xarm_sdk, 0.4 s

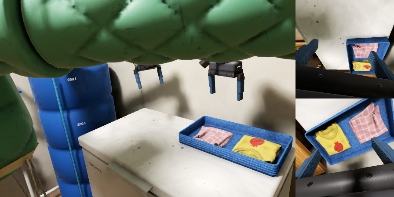R 765 -323 259, 7 -2 -100, 25 97 0, 110. L 753 51 260, -10 -30 -95, 94 -34 1, 109. Base. Camera 53 -635 504, 66 68 -31, 69 -72 -10
right.set_servo_cartesian([764.6, -322.9, 259.4, -179.9, 3.9, 165.7])
right.set_gripper_position(850)
left.set_servo_cartesian([753.5, 50.6, 260.3, 179.6, 18.4, 70.0])
left.set_gripper_position(842)
base.move(0.0, 0.0, 0.0)

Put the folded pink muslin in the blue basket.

right.set_servo_cartesian([764.0, -325.0, 261.7, -179.5, 3.9, 166.7])
left.set_servo_cartesian([751.5, 52.1, 262.0, 179.8, 18.4, 70.0])
